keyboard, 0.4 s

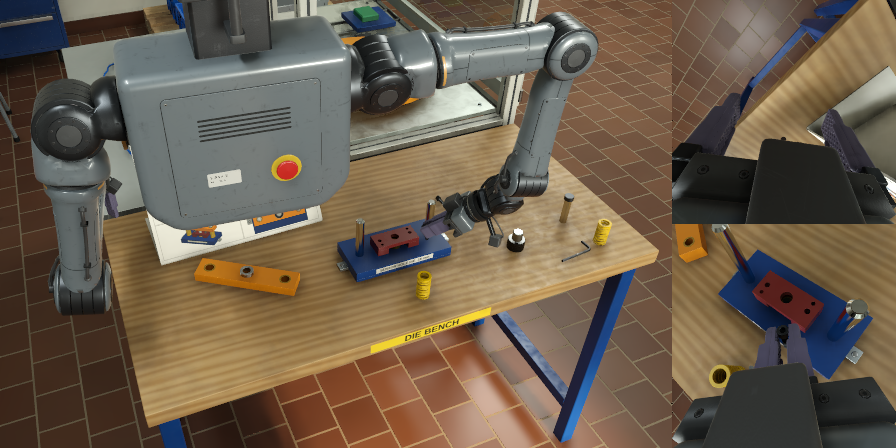R 213 1034 1215, -68 68 27, 37 0 93, 12. L -553 1012 1210, 0 100 0, 56 0 83, 94. Base. Camera 1144, 0 64 77, 100 0 0

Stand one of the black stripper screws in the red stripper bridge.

R> a20 r4 w27 i6 e11 j10 x12
